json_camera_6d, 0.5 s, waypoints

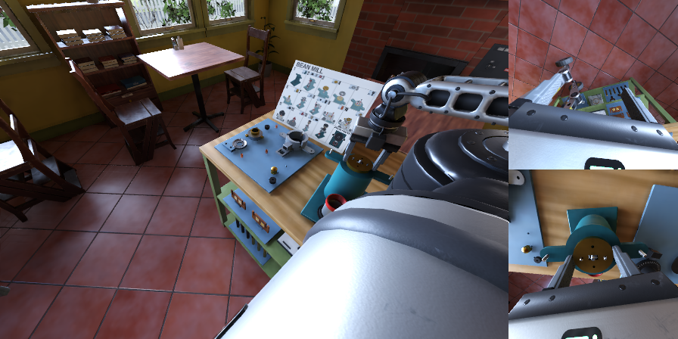R 309 -24 536, 0 68 73, 88 34 -32, 69. L -392 234 247, 0 68 73, -21 -71 67, 110. Base. Head -42 47. Camera 1344, 0 -68 -73
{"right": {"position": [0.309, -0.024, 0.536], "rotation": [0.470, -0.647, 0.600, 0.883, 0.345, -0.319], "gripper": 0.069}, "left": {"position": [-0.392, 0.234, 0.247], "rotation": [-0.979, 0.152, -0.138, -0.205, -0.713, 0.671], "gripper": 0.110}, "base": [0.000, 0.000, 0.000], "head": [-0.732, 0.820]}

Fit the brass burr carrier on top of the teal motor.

{"right": {"position": [0.309, -0.023, 0.536], "rotation": [0.470, -0.648, 0.600, 0.883, 0.345, -0.320], "gripper": 0.080}, "left": {"position": [-0.392, 0.234, 0.247], "rotation": [-0.979, 0.152, -0.138, -0.205, -0.713, 0.671], "gripper": 0.110}, "base": [0.000, 0.000, 0.000], "head": [-0.731, 0.820]}
